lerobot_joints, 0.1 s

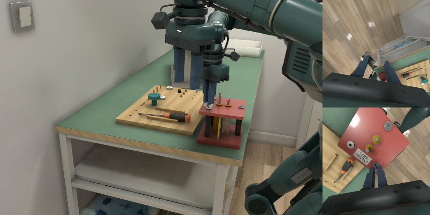R joints 98 8 -93 97 -82 87 -140, 382 47 951, -1 0 -100, -75 67 0, 10. L joints 130 63 -109 98 -69 105 78, 423 345 1105, 0 -1 -100, 69 -73 0, 46. Torso joints 355. Base. Camera 351 989 1310, 18 -90 -39, -98 -20 1
{"right_j1.pos": 97.8, "right_j2.pos": 7.9, "right_j3.pos": -93.0, "right_j4.pos": 97.1, "right_j5.pos": -82.2, "right_j6.pos": 87.2, "right_j7.pos": -139.5, "right_grip.pos": 9, "left_j1.pos": 130.3, "left_j2.pos": 62.6, "left_j3.pos": -108.5, "left_j4.pos": 97.8, "left_j5.pos": -69.4, "left_j6.pos": 104.8, "left_j7.pos": 78.4, "left_grip.pos": 42, "t1.pos": 355.1, "forward.pos": 0.0, "left.pos": 0.0, "turn_left.pos": 0.0}

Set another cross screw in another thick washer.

{"right_j1.pos": 97.7, "right_j2.pos": 8.2, "right_j3.pos": -93.2, "right_j4.pos": 97.4, "right_j5.pos": -82.4, "right_j6.pos": 87.1, "right_j7.pos": -139.4, "right_grip.pos": 0, "left_j1.pos": 130.3, "left_j2.pos": 62.6, "left_j3.pos": -108.5, "left_j4.pos": 97.8, "left_j5.pos": -69.4, "left_j6.pos": 104.8, "left_j7.pos": 78.4, "left_grip.pos": 42, "t1.pos": 355.1, "forward.pos": 0.0, "left.pos": 0.1, "turn_left.pos": 0.0}
